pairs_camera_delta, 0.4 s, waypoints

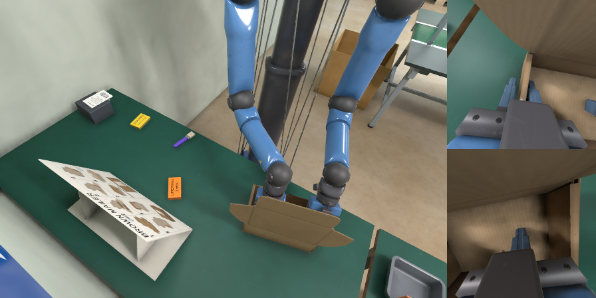R 149 244 875, -10 75 66, -96 -25 14, 0. L 314 287 822, -18 93 31, -96 -24 15, 26. Base. Camera 841, 5 -63 -78

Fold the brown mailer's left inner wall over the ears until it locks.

R: position x=+2 y=-23 z=-29 rotation rx=-0.1 ry=+0.0 rz=+0.0 grip=+1 | L: position x=+2 y=-19 z=-18 rotation rx=+0.2 ry=+0.0 rz=+0.0 | base forward=+0 left=+0 turn_left=+0.0
